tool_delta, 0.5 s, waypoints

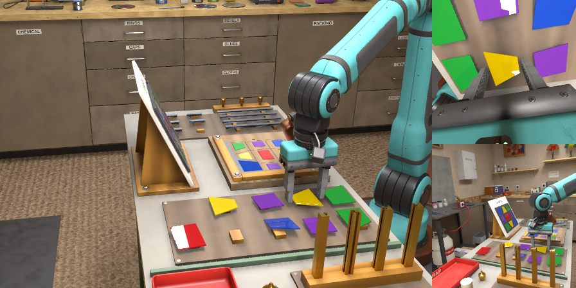R 198 561 990, 0 100 0, -97 0 -25, 62. Camera 571, 1 41 91, 100 -1 0

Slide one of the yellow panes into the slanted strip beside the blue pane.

R500500498500500500485
